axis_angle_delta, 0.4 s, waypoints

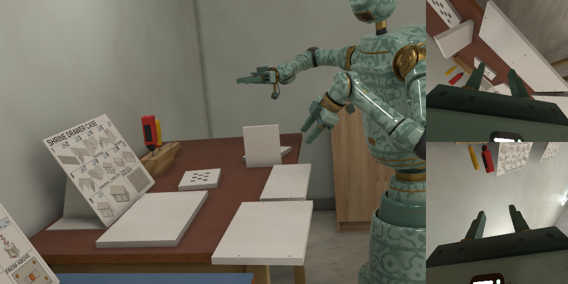R 570 -257 1100, 93 36 0, -36 93 2, 50. L 465 218 952, 50 -44 -74, 7 88 -47, 50. Base. Camera 920 1768 1297, -10 -97 -21, -99 12 -11

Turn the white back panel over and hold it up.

right position: 0.0 0.0 0.0; rotation: 0.17 -0.11 -0.98 0.1
left position: -2.2 -0.6 -3.1; rotation: 0.36 -0.72 -0.60 41.9
base: 0.0 0.0 0.0
